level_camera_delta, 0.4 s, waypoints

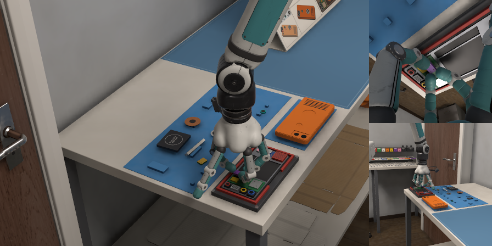R 64 846 1031, 1 100 1, 84 -1 -55, 16, tips 0 -15 133, 108 -35 134, 10 13 134, -10 14 133, -110 -35 132. Base. Camera 874, -4 57 82, 100 6 0

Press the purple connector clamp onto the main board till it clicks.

R500507501501499500485t500502499i500500500m499498499r501499499l500500500
